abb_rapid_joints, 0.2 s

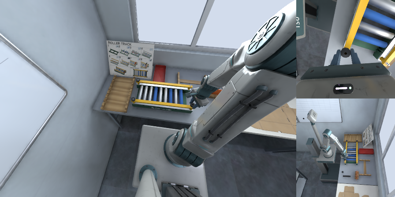R joints 23 12 4 142 -2 27 -130, 349 -100 132, 0 0 -100, 92 39 0, 31. Torso joints 555. Base. Camera -9 160 732, 52 7 -85, 14 -99 0
MoveAbsJ [23.2,11.5,4.4,141.5,-2.0,26.8,-130.4], vmax, fine, tool0;
g_MoveTo 30.8;
Set_torso [555.3];
Set_base [0.0,0.0,0.0];

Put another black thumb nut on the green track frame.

MoveAbsJ [23.7,11.9,4.3,141.2,-2.0,26.8,-130.9], vmax, fine, tool0;
g_MoveTo 0.0;
